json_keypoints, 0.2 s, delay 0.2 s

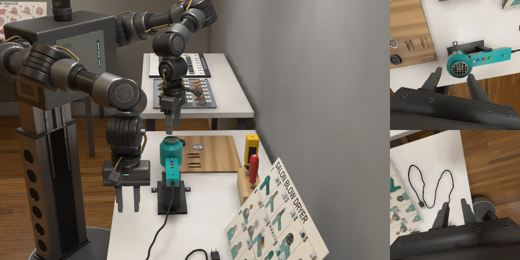R 670 -367 251, 0 0 -100, -78 -62 0, 29. L 476 76 251, 1 0 -100, 25 -97 0, 60. Base. Camera 1314 -1043 900, -50 75 -43, 82 56 2
{"right": {"points": [669.9, -367.4, 370.8, 688.6, -351.9, 250.8, 650.5, -382.2, 250.8]}, "left": {"points": [475.1, 75.9, 371.0, 485.7, 36.8, 251.1, 465.8, 114.6, 250.9]}, "base": [0.0, 0.0, 0.000]}

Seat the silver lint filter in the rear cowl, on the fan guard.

{"right": {"points": [669.5, -366.4, 371.3, 688.3, -351.0, 251.3, 650.2, -381.3, 251.3]}, "left": {"points": [445.5, 171.5, 342.0, 455.8, 132.1, 222.1, 436.3, 211.0, 222.0]}}
